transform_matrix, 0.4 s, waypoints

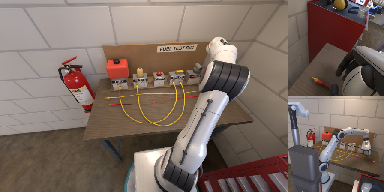R 448 -454 931, 9 -29 -95, -100 -2 -9, 12, tips 24 43 154, 25 91 157, 9 62 105, -14 57 94, -30 55 85. Base. Camera 20 144 1408, 67 -9 -73, -14 -99 0
matrix: -0.003 -0.995 0.095 0.448 -0.958 -0.025 -0.286 -0.454 0.287 -0.092 -0.954 0.931; gripper: 0.012; thumb: 0.024 0.043 0.154; index: 0.025 0.091 0.157; middle: 0.009 0.062 0.105; ring: -0.014 0.057 0.094; little: -0.030 0.055 0.085
base: 0.000 0.000 0.000

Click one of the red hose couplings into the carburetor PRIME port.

matrix: -0.052 -0.996 0.076 0.443 -0.952 0.026 -0.306 -0.467 0.303 -0.088 -0.949 0.909; index: 0.025 0.090 0.157; little: -0.030 0.055 0.084
